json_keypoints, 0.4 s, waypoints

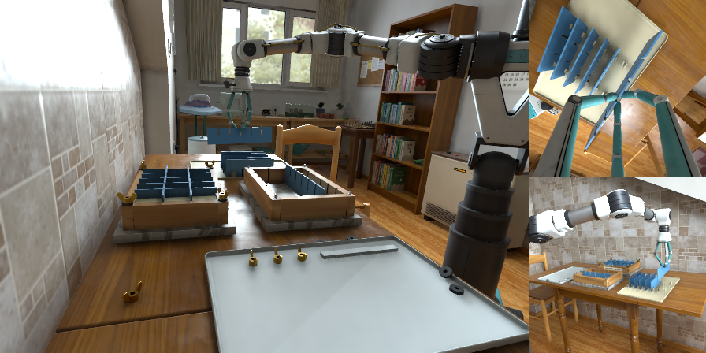R 113 -869 149, 0 0 -100, -66 -75 0, 9, tips 0 -7 200, 11 6 200, -11 6 198. Base. Camera 1143 -178 288, -85 -47 -26, -49 87 5
{"arm": {"points": [112.4, -869.0, 269.2, 122.2, -858.4, 149.2, 103.3, -880.1, 149.2], "thumb": [0.0, -7.0, 199.7], "index": [11.1, 6.0, 199.9], "middle": [-11.4, 5.7, 198.5]}, "base": [0.0, 0.0, 0.000]}

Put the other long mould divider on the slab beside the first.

{"arm": {"points": [229.5, -739.0, 282.7, 230.8, -729.1, 162.7, 227.3, -748.8, 162.7], "thumb": [0.0, -2.7, 197.8], "index": [9.7, 3.0, 199.3], "middle": [-10.4, 2.3, 197.5]}, "base": [-0.1, 0.1, 0.000]}
